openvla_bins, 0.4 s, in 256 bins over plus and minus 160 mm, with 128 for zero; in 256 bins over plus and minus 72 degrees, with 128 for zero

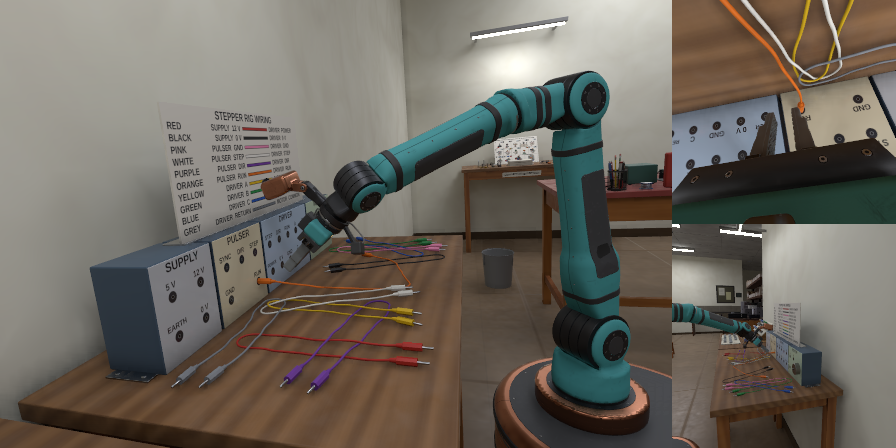R -94 85 876, -63 71 32, -25 20 -95, 22. Camera 310, -9 -98 -18

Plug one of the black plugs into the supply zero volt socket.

178 113 199 124 112 106 51
